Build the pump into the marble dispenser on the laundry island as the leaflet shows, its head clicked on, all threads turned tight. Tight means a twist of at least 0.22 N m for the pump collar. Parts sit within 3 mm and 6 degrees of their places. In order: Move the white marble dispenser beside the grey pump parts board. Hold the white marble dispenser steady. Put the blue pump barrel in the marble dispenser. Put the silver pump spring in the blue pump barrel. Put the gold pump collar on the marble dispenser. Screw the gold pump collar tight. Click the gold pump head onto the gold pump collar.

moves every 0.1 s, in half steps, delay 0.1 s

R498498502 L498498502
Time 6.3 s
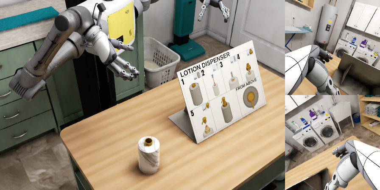C538 R485635474579556524510528405104t509490633i525612635m507613635r489613631e384662478 L577651591488557419403509521104t509510633i525388635m506387635r489387631e562632723

B498497500
B494490500
B489480500
B483470501
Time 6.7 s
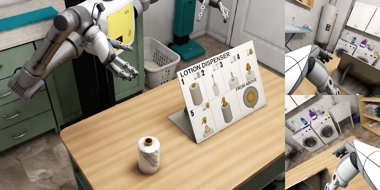C538 R484635473579556524509528404104t509490633i525612635m507613635r489613631e382662477 L575651590488557419403509521104t509510633i525388635m506387635r489387631e560632723

B478461501
B473453501
B470447500
B467443500
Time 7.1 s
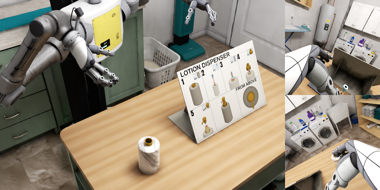C538 R466635464579556525510528405104t509490633i525612635m507613635r489613631e367663469 L557651581488557419403509521104t509510633i525388635m506387635r489387631e544632715

B466441501
B466440501
B467442501
B468445500
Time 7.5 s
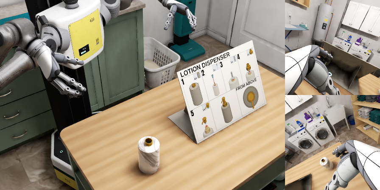C538 R441635450579556525510528405104t509490633i525612635m507613635r489613631e342662456 L532651567488557419402509520104t509510633i525388635m506387635r489387631e519632702

B472451500
B476457501
B480465501
L504502506 B485475500
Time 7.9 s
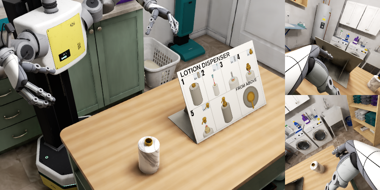C538 R421635439579556525510528405104t509490633i525612635m507613635r489613631e321662444 L511651557489557419402509520104t509510633i525388635m506387635r489387631e498632690

B492486500
hold
hold
hold
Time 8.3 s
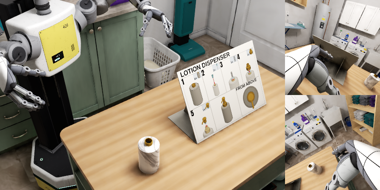C538 R416635437579556525510528405104t509490633i525612635m507613635r489613631e314662440 L506651554489557419402509520104t509510633i525388635m506387635r489387631e490632687

hold
hold
L496498502
Li498500500m499513500r500505501
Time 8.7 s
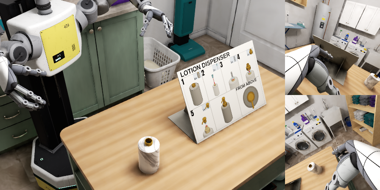C538 R416635437579556525510528405104t509490633i525612635m507613635r489613631e314662440 L506651554489557419402509520104t509510633i525388635m506387635r489387631e491632687

Li495500500m498542489r499529498
Li493500500m500559463r499563474
Li494500500m501546449r500560447
Lm502520460r506532450
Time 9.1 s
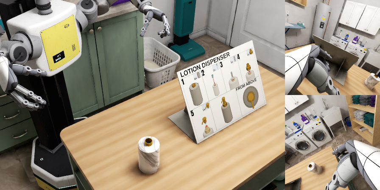C538 R416635437579556525510528405104t509490633i525612635m507613635r489613631e314662440 L507651555489557419402509520079t509510633i519388635m505443610r484440616e491632687

Lr502506469
Lr500500490
Lr500500495
hold
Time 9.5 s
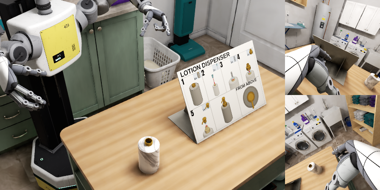C538 R416635437579556525510528405104t509490633i525612635m507613635r489613631e314662440 L507651555489557419402509520074t509510633i517388634m506453581r490456573e491632687

hold
L498498500
L494496498497500506500
L486494495491500515500
L473492492486502527500
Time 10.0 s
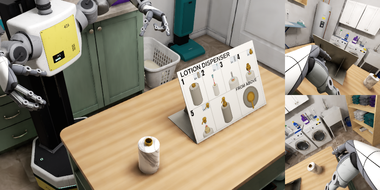C538 R416635437579556525510528405104t509490633i525612635m507613635r489613631e314662440 L506651554487555418402506520074t509510633i517388634m506453581r490456572e491633687

L463486489479502540500
L457478486474502552500
L451470484469500565500e504506498
L446462482464500577500e504506496
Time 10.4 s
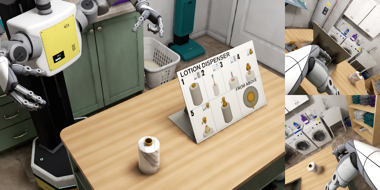C538 R416635437579556525510528405104t509490633i525612635m507613635r489613631e314662440 L498647550472535411405479522074t509510633i517388634m506453581r490456572e491634686

L447450484461500589500e504510498
L455440488458498604500e504514500
L465428493457496616500e506518498
L480422496458496626500e508520497
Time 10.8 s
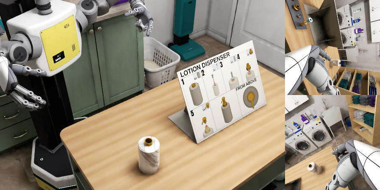C538 R416635437579556525510528405104t509490633i525612635m507613635r489613631e314662440 L488634547467486407436430533074t509510633i517388634m506453581r490456572e492635686

L496420500457496636500e508520497
L516420505456496646500e508522497
L537426511456498652500e506524498
L557436515457498658500
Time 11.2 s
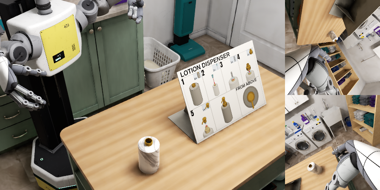C538 R416635437579556525510528405104t509490633i525612635m507613635r489613631e314662440 L490615547510443418517420557074t509510633i517388634m506453581r490456572e493638686

L576452518457498662500
L588470521455498662500e510532495
L598490522451496663500e508526497
L600506526449494661500e506526498
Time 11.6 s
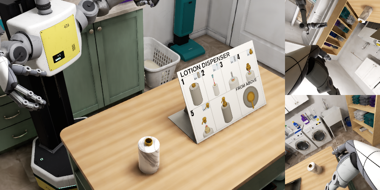C538 R416635437579556525510528405104t509490633i525612635m507613635r489613631e314662440 L509608552569470434569500572074t509510633i517388634m506453581r490456572e493642686

L603526528447492657500e506530500
L601542528446488651500e506528500
L595556528446484643500e506526498
L587568531447478635500e504522498
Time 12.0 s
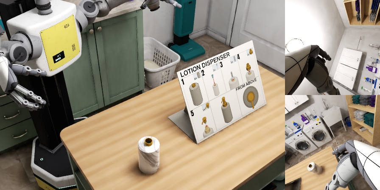C538 R416635437579556525510528405104t509490633i525612635m507613635r489613631e314662440 L530617557571532438513581557074t509510633i517388634m506453581r490456572e494646687

L577576534448472625500e504524498
L567582533453470616500e504522498
L557586533459466606500e504518498
L545586532464464593500e504516496
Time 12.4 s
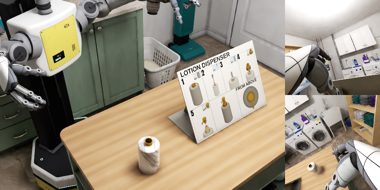C538 R416635437579556525510528405104t509490633i525612635m507613635r489613631e314662440 L545634563540559430433571521074t509510633i517388634m506453581r490456572e494651687

L535580531469464581500e504516498
L527574530474466568500e502512500
L518566527481470558500
L510554523486474547500
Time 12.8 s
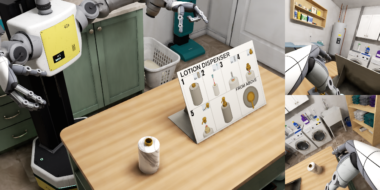C538 R416635437579556525510528405104t509490633i525612635m507613635r489613631e314662440 L551651568524559423404525489074t509510633i517388634m506453581r490456572e494654687

L506540520491480535500
L503528514494486523500
L501514508497492512500
L498504504
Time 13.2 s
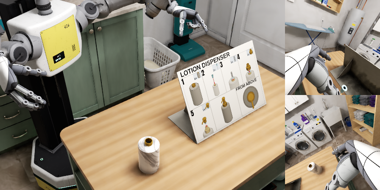C538 R416635437579556525510528405104t509490633i525612635m507613635r489613631e314662440 L552659572520558421403501476074t509510633i517388634m506453581r490456572e494655688

hold
hold
hold
hold
L498498502
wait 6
R518520501496502500500t500502501i500498501m500498500r500498500 L498506500t501496500i500507501
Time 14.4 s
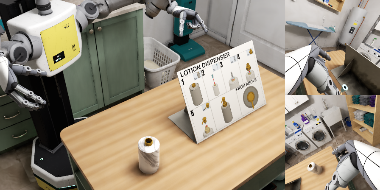C538 R416635437579556525510528405104t509490633i525612635m507613635r489613631e314662440 L552659572520559422403500475074t509510633i517388634m506453581r490456572e494655687

R540542499494506498500t501505501i500495501m500495500r500495500 L500514496t501493501i499510501
R560562499492508499500i500496500m500495500 L502522494t502490501i500511501
R568572498490510497500r500497500 L501524492t502490500i500510500
R572578496490510497500i500503498 L501528492t502490500i500510500
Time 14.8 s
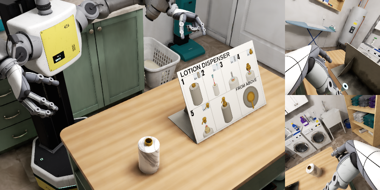C538 R426645436580557519506524403095t509495634i525604637m507608635r489608631e315663440 L553663571520559422403500475059t510501634i516400635m506453581r490456572e494657687

R572580496490510497500i500504498e535506487 L501530490t502490500i500511500
R572580496490510497500i500508498e553518484 L501534488t502490500i500511500
R574580496488512497500t500507501i500504499m500497500e562534479 L503536486t502489500i500511500
R574580496488512497500t500500499i501505499m500499500e577548482 L503538488t502490500i500505500
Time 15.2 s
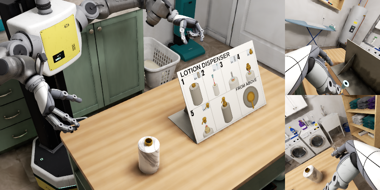C538 R441662435582556509500516401095t510495634i524607637m507607635r489608631e322665438 L553669568520559422403500475039t512488634i516414635m506453581r490456572e496662685

R574578498488510497500t500498499i500500499m500501500e583562487 L503536488t502491500i500505500
R574578498490510497500 L501532488t499500500i500504500m500500499
R574580498490510497500i500502499m500501500 L499532488t500491499i501515498m500500497r500500498
R574580498488512497500 L499528490t500501500i500502500m501500500r499500500
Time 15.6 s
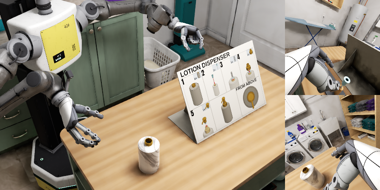C538 R457678433583555499493508401094t510495633i524604637m507607635r489608631e337676435 L554677565520559422403500475027t514480634i517421635m506453580r490456572e497669682

R572578498488512497500 L501526492t500498500m500500501e505520486
R564568499490510499500 L502522494r500500501e503516490
R552556498492508499500 L500520494e503516490
R528532500 L498512496
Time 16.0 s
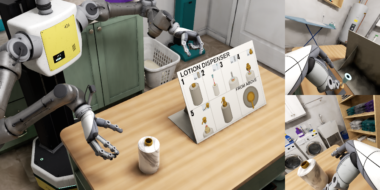C538 R472693432584554489486501401095t510495633i524605637m507607635r489608631e352689437 L555683563520559422403500475024t514478634i517422635m507453580r489456571e497673680

R508512501
hold
L496496502500498500500
R500498500
